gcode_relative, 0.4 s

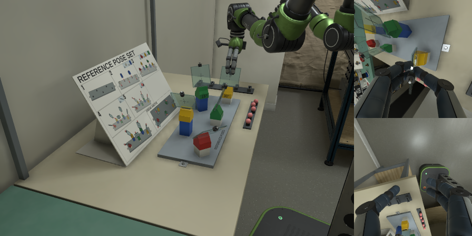R 397 -413 181, -4 10 -99, -99 -10 3, 54, tips 0 -36 145, 12 35 146, -12 35 146. L 448 -61 139, -16 59 -79, 19 -77 -61, 0, tips 0 8 144, 12 -8 146, -12 -7 146. Base. Camera -48 1041 550, 51 -72 -47, -82 -57 0

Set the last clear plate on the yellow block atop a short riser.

T1 G91 G1 X0.0 Y0.0 Z0.0 A0.0 B0.0 C0.0 S54.6
T2 G91 G1 X0.0 Y0.0 Z0.0 A0.1 B-0.1 C-0.2 S0.0
T2 M100 (thumb) 0.0 6.5 4.0
T2 M100 (index) 0.0 -4.9 2.9
T2 M100 (middle) 0.0 -5.4 3.5
